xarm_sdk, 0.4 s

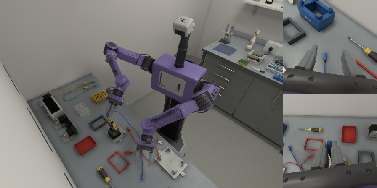R 565 -186 1116, 74 7 -67, 8 -100 -1, 14. L 638 125 979, 72 33 -61, 42 -91 -1, 60. Base. Camera 1011 349 1933, -60 -41 -69, -58 81 3
right.set_servo_cartesian([565.5, -186.3, 1115.7, -179.4, -48.1, 4.3])
right.set_gripper_position(122)
left.set_servo_cartesian([638.4, 124.8, 979.4, -179.3, -52.7, 24.0])
left.set_gripper_position(546)
base.move(0.0, 0.0, 0.0)

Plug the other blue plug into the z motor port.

right.set_servo_cartesian([565.6, -186.0, 1115.7, -179.4, -48.1, 4.3])
right.set_gripper_position(0)
left.set_servo_cartesian([641.4, 132.1, 925.2, -179.8, -53.9, 27.9])
base.move(-0.1, 0.0, 0.0)
